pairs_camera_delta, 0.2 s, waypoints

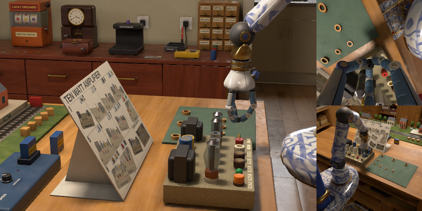R 241 35 1507, -1 96 30, 31 28 -91, 14, tips 0 -14 146, 13 8 146, -14 8 146. Base. Camera 594, 0 -96 -30

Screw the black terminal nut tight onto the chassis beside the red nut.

position x=+3 y=+26 z=-37 rotation rx=-0.6 ry=+3.9 rz=+0.8 grip=-14 thumb thumb_x=+0 thumb_y=+11 thumb_z=-6 index index_x=-14 index_y=-8 index_z=-8 middle middle_x=+15 middle_y=-9 middle_z=-9 | base forward=+0 left=+0 turn_left=+0.1
